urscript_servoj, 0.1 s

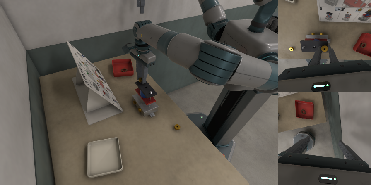R joints -18 131 26 87 128 -94 14, 521 -501 347, 0 0 -100, 0 -100 0, 128. L joints 115 16 -106 94 113 -81 102, 590 18 162, 0 0 -100, 49 -87 0, 28. Torso joints 631. Base. Camera 705 638 694, -12 -70 -71, -99 15 2
servoj([-0.3078, 2.2818, 0.4462, 1.5170, 2.2400, -1.6404, 0.2432]) # right
rq_move(0) # right
servoj([2.0046, 0.2845, -1.8471, 1.6372, 1.9795, -1.4071, 1.7733]) # left
rq_move(199) # left
set_torso([0.631])
set_base([0.000, 0.000, 0.0000])

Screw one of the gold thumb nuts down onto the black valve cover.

servoj([-0.3084, 2.2817, 0.4461, 1.5160, 2.2400, -1.6407, 0.2424]) # right
servoj([1.9503, 0.2964, -1.7699, 1.6380, 1.9255, -1.4655, 1.1434]) # left
rq_move(215) # left
set_base([0.000, 0.000, -0.0001])
